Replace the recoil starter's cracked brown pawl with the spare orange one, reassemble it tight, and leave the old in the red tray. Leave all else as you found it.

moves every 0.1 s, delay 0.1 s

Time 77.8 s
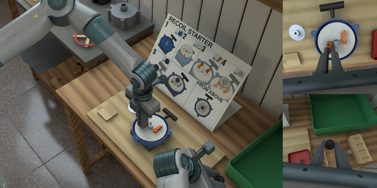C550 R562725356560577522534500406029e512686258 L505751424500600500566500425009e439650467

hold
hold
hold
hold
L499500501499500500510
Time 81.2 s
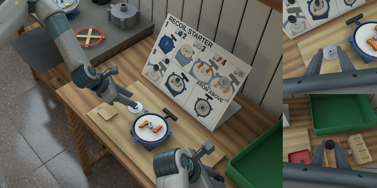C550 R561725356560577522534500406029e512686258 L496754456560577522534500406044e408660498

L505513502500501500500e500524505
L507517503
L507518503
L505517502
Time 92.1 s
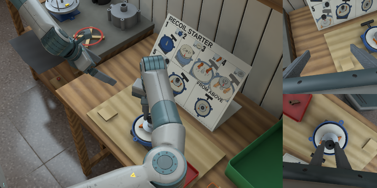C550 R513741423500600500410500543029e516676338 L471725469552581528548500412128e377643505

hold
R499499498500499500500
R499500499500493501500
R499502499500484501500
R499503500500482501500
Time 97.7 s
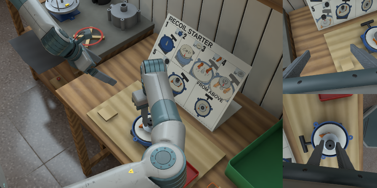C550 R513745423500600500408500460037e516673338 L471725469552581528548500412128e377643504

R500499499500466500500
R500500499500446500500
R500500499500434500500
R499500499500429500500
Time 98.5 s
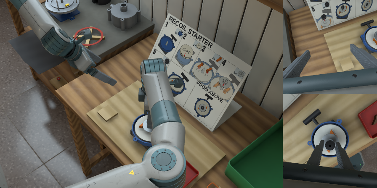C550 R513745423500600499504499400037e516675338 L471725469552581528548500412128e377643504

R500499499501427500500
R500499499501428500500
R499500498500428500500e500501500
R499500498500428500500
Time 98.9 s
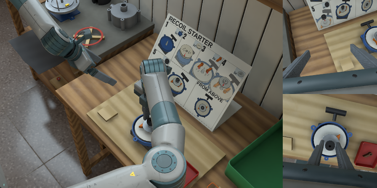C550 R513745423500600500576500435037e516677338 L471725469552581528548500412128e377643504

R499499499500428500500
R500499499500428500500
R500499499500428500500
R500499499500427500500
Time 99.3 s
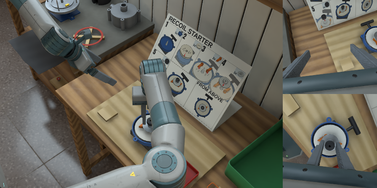C550 R513745423500600500599500511037e516677338 L471725469552581528548500412128e377643504

R500499499500427500500
R500499499500427500500
R499499499500428500500
R499499498500428500500
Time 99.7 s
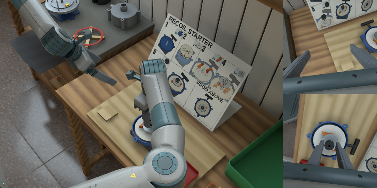C550 R513745423500600500559500581037e516678338 L471725469552581528548500412128e377643504

R499499498500428500500
R500499498500428500500
R500500499500428500500
R500500499500428500500
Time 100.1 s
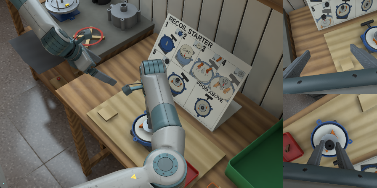C550 R513745423500600501481500598037e517679338 L471725469552581528548500412128e377643504

R499500499500428500500
R499499499500427500500
R499499499500427500500
R499499498500440500500
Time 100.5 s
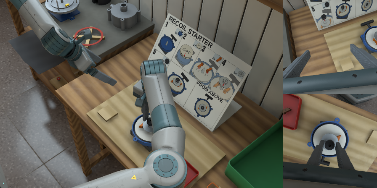C550 R513745423500600501415499553037e517680338 L471725469552581528548500412128e377643504

R500499498500462500500
hold
hold
R499499499500499500484
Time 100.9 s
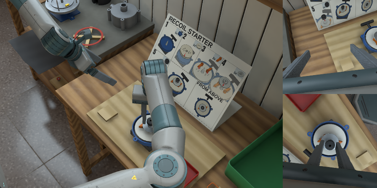C550 R513745423499600500401499512037e517680338 L471725469552581528548500412128e377643504

hold
R499499499
hold
R500499499500512500500
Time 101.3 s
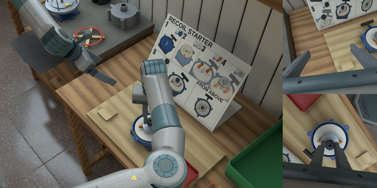C550 R513745423499600500401499512028e517680338 L471725469552581528548500412128e377643504

R500499499500534500500e499496503
R500499499500554500504
R499499499500566500500
R499499499500571500500
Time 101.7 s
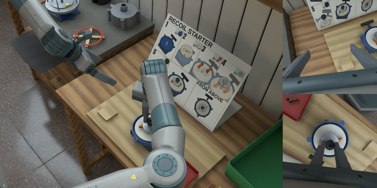C550 R513745423499600500413499549028e516679338 L471725469552581528548500412128e377643504

R499499499500572500500
R499499499500572500500
R499499499500572500500
R499499499500573500500
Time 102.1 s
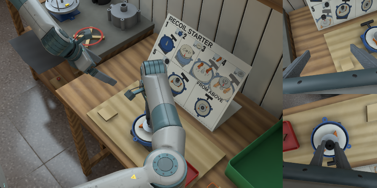C550 R513746423500600501475499597028e517678337 L471725469552581528548500412128e377644504

R499499499500573500500
R499499500500573500500
R499499500500572500500
R499499500500572500500
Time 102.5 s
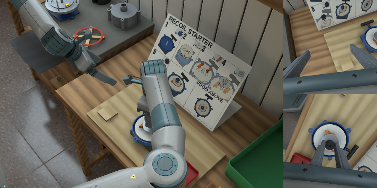C550 R513746423500600500555500584028e517678338 L471725469552581528548500412128e377644504

R499499500500572500500
R499499500500573500500
R499499500501573500500
R500499500501573500500
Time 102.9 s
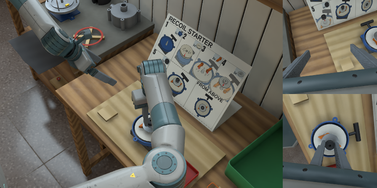C550 R513746423500600499599500517028e516677338 L471725469552581528548500412128e377644504

R500499500501572499500
R500499500500572499500
R500499500500572499500
R500500500500573499500
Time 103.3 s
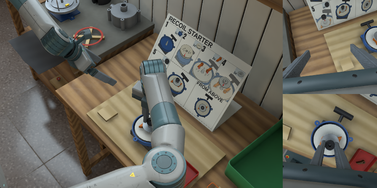C550 R513746423500600499580500440028e516677338 L471725469552581528548500412128e377644504

R500500500500573499500
R500500500500573499500e499495502
R500500500500573499500
R500500500500572499500
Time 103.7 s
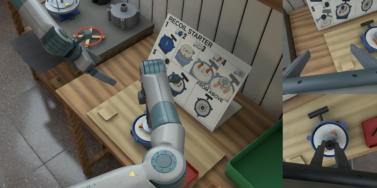C550 R512746423500600500510500400028e516676338 L471725469552581528548500412128e377643504

R500500500500572500500
R500500499500572500500
R500500499500573500500
R500500499500561500500
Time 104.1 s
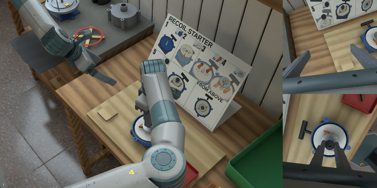C550 R512746423500600500434499425028e516675338 L471725469552581528548500412128e377643505

R500500499500539500500
hold
hold
hold
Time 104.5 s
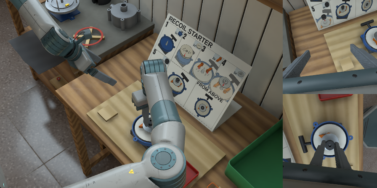C550 R513746423499600500408499460028e516674338 L471725469552581528548500412128e377643505

hold
R500500499500500500510
R500500499500500500509
hold
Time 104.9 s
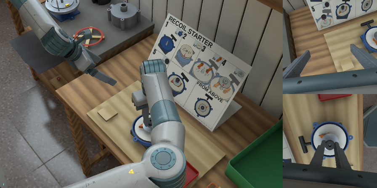C550 R513746423500600500408500461038e516674338 L471725469552581528548500412128e377643505

hold
R499498498500496500500
R499498498500477500500
R499498499500455500500
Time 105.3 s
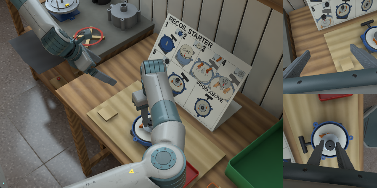C550 R513746423500600500409499459037e516674338 L471725469552581528548500412128e377643505

R500499499500438500500
R500499499500431500500
R500499498500429500500
R500499498500428500500
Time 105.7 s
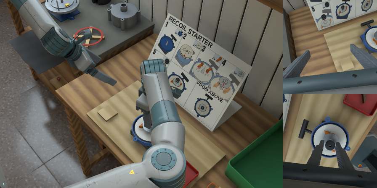C550 R513746423500600499454499411037e516675338 L471725469552581528548500412128e377643505

R499499499500427500500
R499499499501427500500
R499499499500427500500
R500499498500428500500
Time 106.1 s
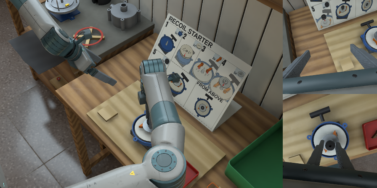C550 R513746423500600500534499406037e516676338 L471725469552581528548500412128e377643505

R500499499500428500500
R500499499500428500500
R500499499500428500500e500502500
R500499499500427500500
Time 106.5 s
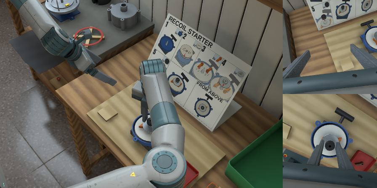C550 R513746423501600500592499461037e516677338 L471725469552581528548500412128e377643505

R500499499500427500500
R499499499500427501500
R499498498500428501500
R499498498500428500500
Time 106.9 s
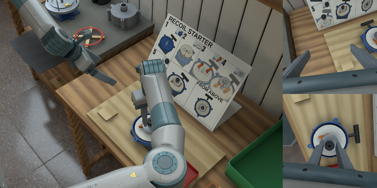C550 R513746423500600500591500541037e516678338 L471725469552581528548500412128e377643505

R500499498500428500500
R500499499500428500500
R500499499500428500500
R499499499500427500500
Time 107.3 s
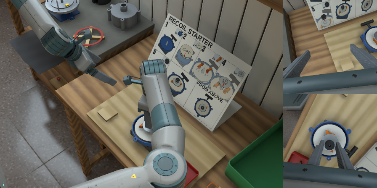C550 R513745423500600500532500595037e517678338 L471725469552581528548500412128e377643505

R499499499500427500500
R499499499500427500500
R499499499500428500500
R499499498500428500500
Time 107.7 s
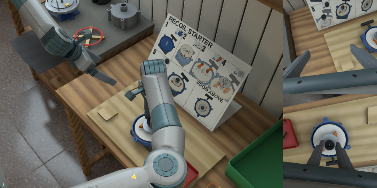C550 R513745423500600500452500588037e517679338 L471725469552581528548500412128e377643505

R500499498500428500500
R500499498500431500500
R500499499500450500500
hold
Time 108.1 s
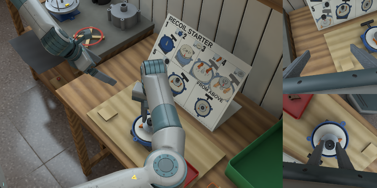C550 R513745423499600500404499527037e517680338 L471725469552581528548500412128e377643505

hold
R500499498500497500484
hold
hold
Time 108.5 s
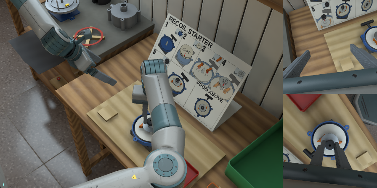C550 R513745423499600500401499512028e517680338 L471725469552581528548500412128e377643505

hold
R499499498500504500500
R499499498500523500504
R499499498500545500500
R499499499500562500500e499496503
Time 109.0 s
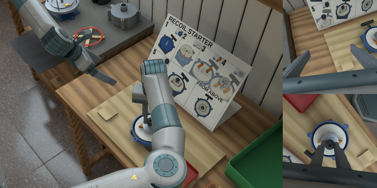C550 R513745423499600500403499524028e517680338 L471725469552581528548500412128e377643505

R499499499500569500500
R499499499500572500500
R499499499500572500500
R499499499500573500500
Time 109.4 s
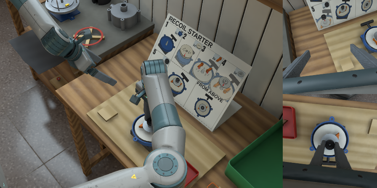C550 R513746423499600500447499585028e517679338 L471725469552581528548500412128e377643505

R499499499500573500500
R499499499500572500500
R499499499500572500500
R499499500500572500500
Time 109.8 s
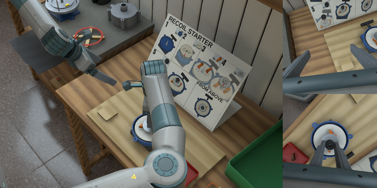C550 R513746423500600501526499596028e517678337 L471725469552581528548500412128e377643504

R499499500500573500500
R499499500500573500500
R499499500500573500500
R499499500500572500500
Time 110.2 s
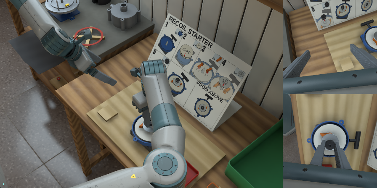C550 R513746423500600500589500546028e517678338 L471725469552581528548500412128e377643504

R499499501500572500500
R500499501501572500500
R500499501501573500500e499495503
R500499501501573499500
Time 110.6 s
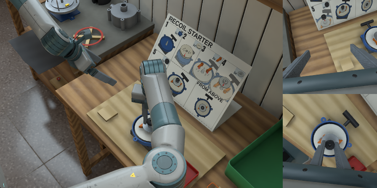C550 R513746423500600499594500467028e516677338 L471725469552581528548500412128e377643504

R500499501500573499500
R500499500500572499500
R500499500500572499500
R500499500501572499500
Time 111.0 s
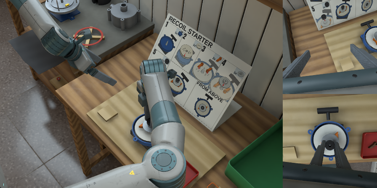C550 R513746423500600499540499408028e516676338 L471725469552581528548500412128e377643505

R500499499501573499500
R500499499500573499500
R500499499500573500500
R500499500500572500500
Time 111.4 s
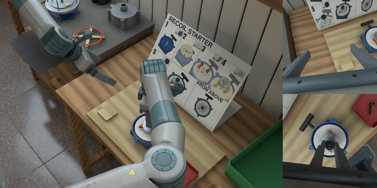C550 R513746423500600499460499409027e516675338 L471725469552581528548500412128e377643505

R500499500500569500500
R500499500500550500500
hold
hold
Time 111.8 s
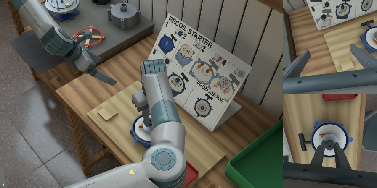C550 R513746423500600500410499456027e516674338 L471725469552581528548500412128e377643505

R500499499500503500500
hold
hold
R500499499500500500504
hold
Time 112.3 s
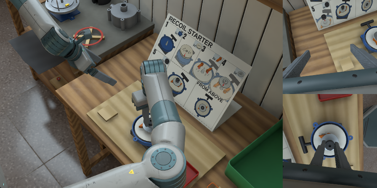C550 R513746423500600500408500461027e516674338 L471725469552581528548500412128e377643505

R500499500500500500510
hold
hold
hold
R499499498500487500500
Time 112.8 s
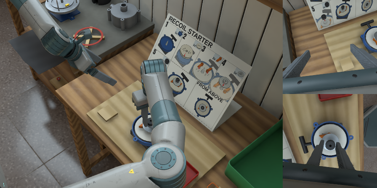C550 R513746423500600500408500461037e516674338 L471725469552581528548500412128e377643505

R499499498500465500500
R499499498500445500500
R499499498500433500500
R500499498500429500500
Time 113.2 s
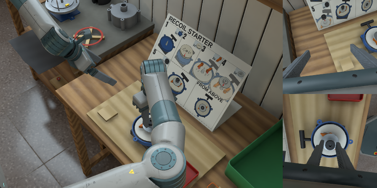C550 R513746423500600500424500435037e516674338 L471725469552581528548500412128e377643505

R500499499500428500500
R500499499500428500500
R499499499500428500500
R499500499500428500500
